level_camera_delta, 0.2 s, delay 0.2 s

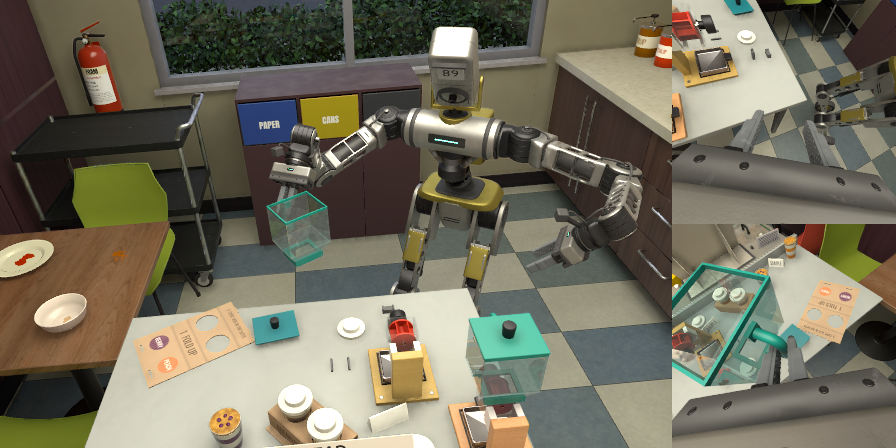R -184 720 1154, -30 69 -66, -91 0 41, 11. L 436 807 1005, -62 70 34, 48 0 88, 56. Base. Camera 1043, -4 56 83, 100 6 0

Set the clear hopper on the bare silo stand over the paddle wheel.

R500499501499500500495 L500500500500500500500 B500500608
